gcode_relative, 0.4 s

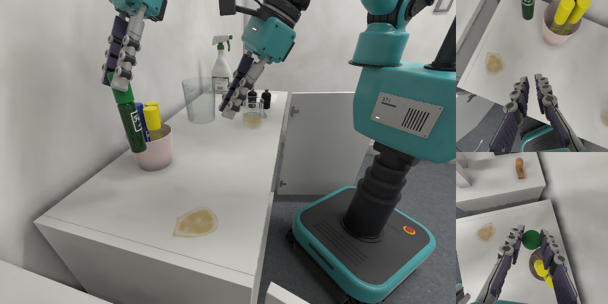R 900 -121 1046, 47 17 -87, 33 -94 0, 29. L 718 -55 979, 42 -22 -88, -20 -97 15, 13. Camera 908 294 1123, -40 -75 -53, -88 48 -2

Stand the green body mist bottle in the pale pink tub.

T1 G91 G1 X-2.1 Y-51.6 Z-0.1 A0.1 B0.2 C6.0 S0.0
T2 G91 G1 X21.1 Y-12.0 Z-7.1 A-0.6 B-2.4 C-1.0 S13.1
